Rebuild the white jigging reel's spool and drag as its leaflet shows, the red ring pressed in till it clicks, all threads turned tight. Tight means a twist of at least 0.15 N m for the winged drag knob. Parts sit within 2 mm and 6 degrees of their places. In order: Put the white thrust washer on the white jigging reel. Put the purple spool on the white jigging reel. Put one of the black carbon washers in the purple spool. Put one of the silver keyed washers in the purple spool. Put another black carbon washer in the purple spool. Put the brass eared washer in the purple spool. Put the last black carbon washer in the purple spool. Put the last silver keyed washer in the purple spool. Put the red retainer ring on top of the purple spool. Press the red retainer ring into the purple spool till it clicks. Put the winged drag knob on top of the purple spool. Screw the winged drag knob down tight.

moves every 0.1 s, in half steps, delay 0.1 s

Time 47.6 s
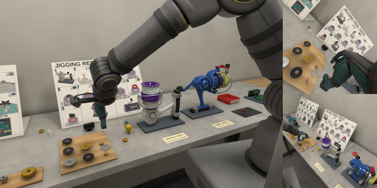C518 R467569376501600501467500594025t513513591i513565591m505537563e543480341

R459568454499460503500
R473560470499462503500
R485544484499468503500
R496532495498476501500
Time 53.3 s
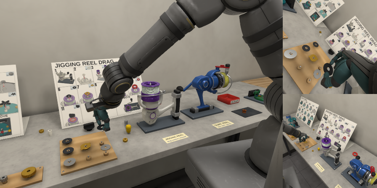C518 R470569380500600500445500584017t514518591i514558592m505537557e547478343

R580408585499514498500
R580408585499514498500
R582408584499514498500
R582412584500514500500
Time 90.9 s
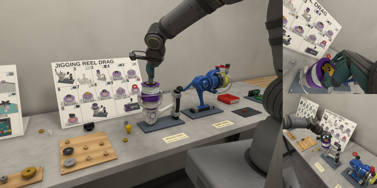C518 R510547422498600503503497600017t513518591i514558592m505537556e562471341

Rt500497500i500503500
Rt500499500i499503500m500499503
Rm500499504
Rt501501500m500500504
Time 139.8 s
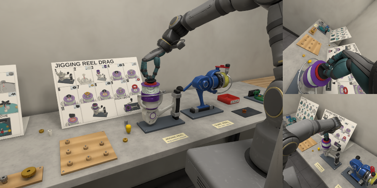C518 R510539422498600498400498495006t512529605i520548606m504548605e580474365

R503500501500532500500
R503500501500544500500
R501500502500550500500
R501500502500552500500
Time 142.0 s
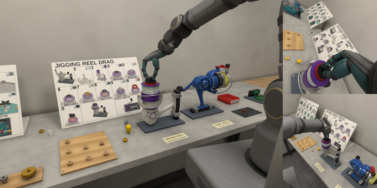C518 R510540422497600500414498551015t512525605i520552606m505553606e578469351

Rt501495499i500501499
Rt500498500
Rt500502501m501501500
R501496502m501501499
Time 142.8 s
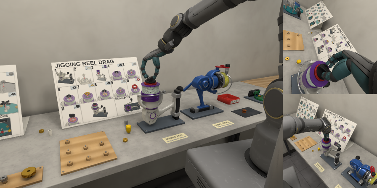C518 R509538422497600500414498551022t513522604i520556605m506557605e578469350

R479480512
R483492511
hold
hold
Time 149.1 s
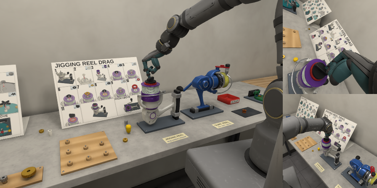C518 R510540426501600500417501556000t518537568i515540605m505537563e578470353

R498500449
R471500462
R450500483i500498499
R451500512
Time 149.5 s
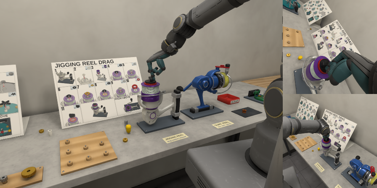C518 R513540420500600500418500557000t518537568i514541605m505537563e578468346

R466502541i499502500
R496502551500502500500i499503501
R526502546i499504502
R538500533501502502500i499505502
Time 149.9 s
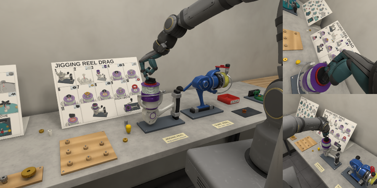C518 R507540423501600500417501556000t518537568i515537603m505537563e577470353

R532500518
hold
hold
Ri499502501
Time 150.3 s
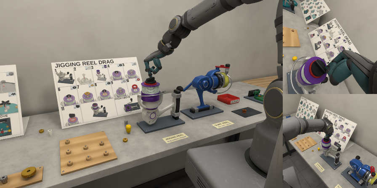C518 R511541427500600500418500557000t518537568i514541605m505537563e578470354

hold
R501498502i500501500
R499490503i500499500
R498484501
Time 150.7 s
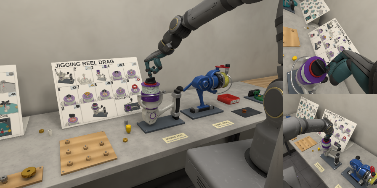C518 R512541427500600500418500557000t518537568i514542605m505537563e578470354

R496476489i500499500
R494472474
R495478470
R498486473i500499500
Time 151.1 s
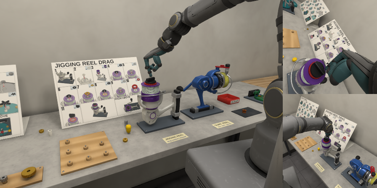C518 R511538427500600500418500557000t518537568i514541605m505537563e578469352

R500494483
hold
hold
hold
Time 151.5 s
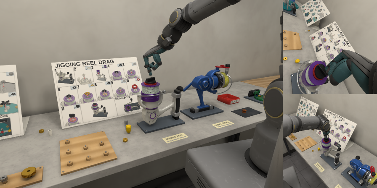C518 R510536422500600500418500557000t518537568i514540605m505537563e578469348

hold
Rt500500502i500503501
Rt499498514i499515503m500501509
Rt497484532i501528504m499509527
Rt496465534i502540500m499533540
Rt496456521i504534497m500550531
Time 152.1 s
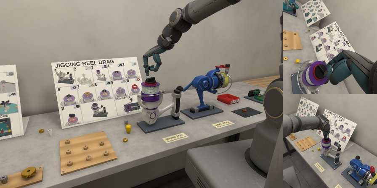C518 R510536422500600500418500557000t517535583i514554608m505537574e578469348

Ri505522496m501539515
Rt499482498m501525502
Rm501510499
hold
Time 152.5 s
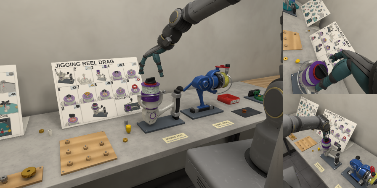C518 R510536422500600500418500557080t513491604i519588605m505587606e578469348

hold
R501506502500506500500t500505501i501494501m500494500
R499514503500512500500t500511501i500489501m500488500
R499520503500518500500t500513501i500489500m500488500
R499524503500522500500t500512500m500488500
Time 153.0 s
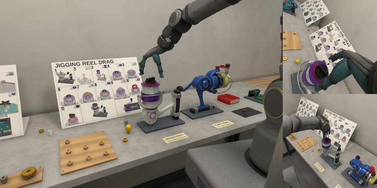C518 R510537422500600500420500559075t513495604i520582607m505584605e578469348

R501520502500520500500t500511500i500493499m500488500
R501514502500514500500t500512500i500489500m500488500
R501508502500508500500t500512500i500488500m500488500
Rt500511500i500488500m500488500
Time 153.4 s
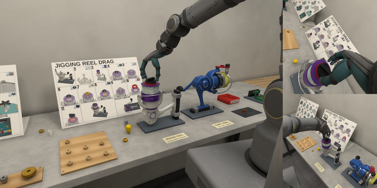C518 R510540422500600500426500567051t513508605i520572605m505570605e577469348

Rt500510500m500495500
Rt500503500i500494500m500495500
Rt500499500i500499500m500499500
Rt500505498i500497499m500497499
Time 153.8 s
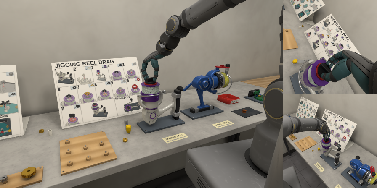C518 R510540422500600500428500569026t513520605i520558606m505558605e577469348

Rt500508498i500496499m500496499
Rt500508498i500496499m500496499
R503498501500510500500t501506499i500497499m500497499
R503498501500524500500t500497502i500500501m500500501
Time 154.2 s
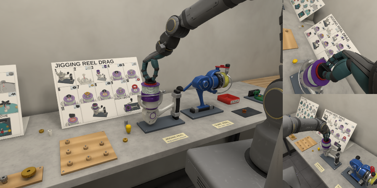C518 R510541422500600500428500569016t513526603i520554605m505554604e577469348

R500498500500524500500t500494502i500498501m500497501
hold
Ri500495500m500495500
Rt500499500i500495500m500495500
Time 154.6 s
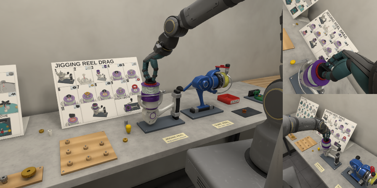C518 R510540422500600500436500577017t513522605i520552605m505552605e577469347

Ri500495500m501500500
Ri500495500m500501500
Ri500510500m500509500
Rt500494500i500518499m499515499
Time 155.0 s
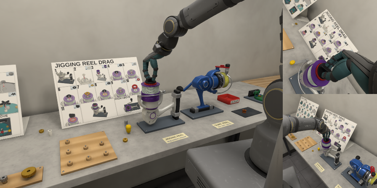C518 R510540422500600500436500577015t513521605i520548606m506551606e577469347

Rt500492500i500522498
Ri500513499m500508500
Ri500503500
Ri500498501
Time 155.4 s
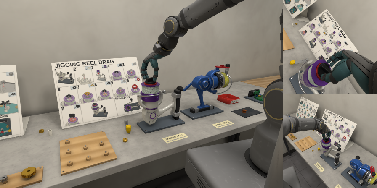C518 R510540422500600500436500577039t513515605i520568605m505565605e577469347

hold
Ri500498500
R501494502i500499500
R501484502
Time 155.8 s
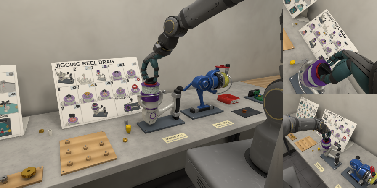C518 R510540422500600500436500577040t513513605i520566605m505566605e577469347

R501474502
R502468499
R502472499
hold
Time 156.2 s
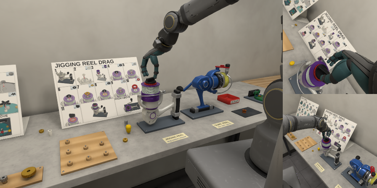C518 R510536422500600500436500577040t513513605i520566605m505566605e577468346

R501492502
hold
hold
hold
hold
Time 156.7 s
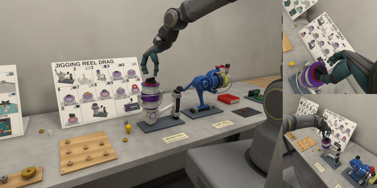C518 R510535422500600500436500577040t513513605i520566605m505566605e577468345

hold
R503506501500496500500t500505500i500495500m500495500
R503516501500492500500
R503524501500488500500t500505500i500495500m500495500
R503526501501486502500t500505500i500495500m500495500
R503522501501486502500t500505500i500495500m500495500
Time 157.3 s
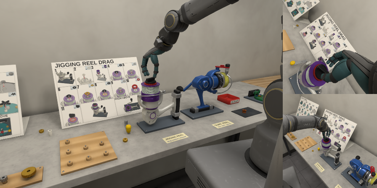C518 R510537422500600500433500575031t513518605i520561605m505561605e577468346

R503518501500490500500t500504499i500498499m500498499
Rt501518495i499491498m500491497
Rt500505499i500497500m500497500
Rt501514496i499493499m500493498
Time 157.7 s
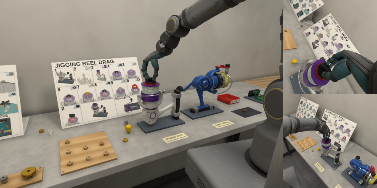C518 R510540422500600500429500570017t513526604i520555605m505555604e577469348

Rt499494502i501503501m500503502
Rt499492502m500504501
Rt499491502i501504501
Rt500498500i500496500m500496500
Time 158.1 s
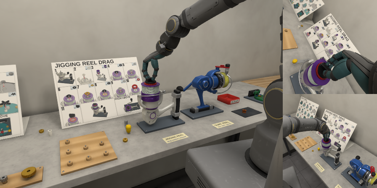C518 R510540422500600500429500570016t513526604i520554605m505554605e577469348

Rt500501500m500495500
Ri500495500m500495500
Ri500495500m500495500
Ri500498500m500495500
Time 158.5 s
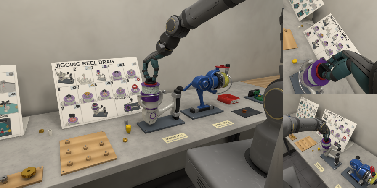C518 R510540422500600500429500570015t512523605i520551605m505551605e577469348

Rt501510497i499496498m500496498
R502500499t503526490i497488495m499489494
Rt505538479i496481491m498483489
Rt506537476i496480489m498481487
